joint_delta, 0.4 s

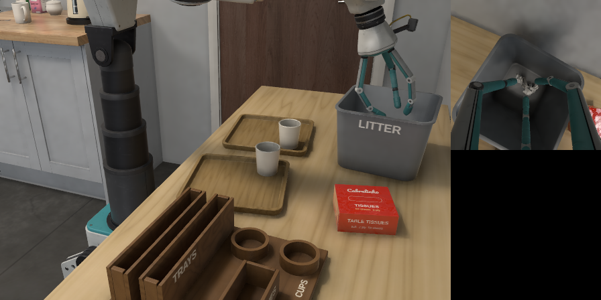R joints 81 18 -82 49 -109 67 -51, 796 -72 132, 37 6 -93, -11 -99 -11, 46, tips 0 -29 199, 25 15 199, -25 15 199. Torso joints 407. Base. Camera 778 -1090 497, -33 84 -44, 93 36 -1

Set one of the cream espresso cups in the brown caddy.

R511511500524502514511500t500500500i500500500m500500500 B500500500
